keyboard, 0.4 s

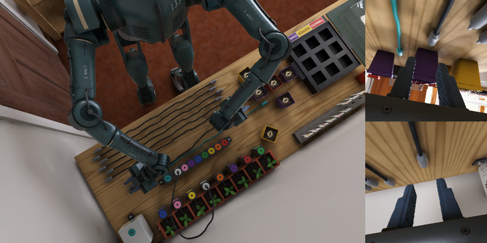R -187 989 -114, -63 64 -44, 57 0 -82, 30. L 283 987 226, 61 65 45, -59 0 81, 30. Base. Camera 1040, 2 99 15, 100 -2 0

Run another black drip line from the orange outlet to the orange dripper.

R> d2 f7 e1 x11 L> a2 f7 s1 x11
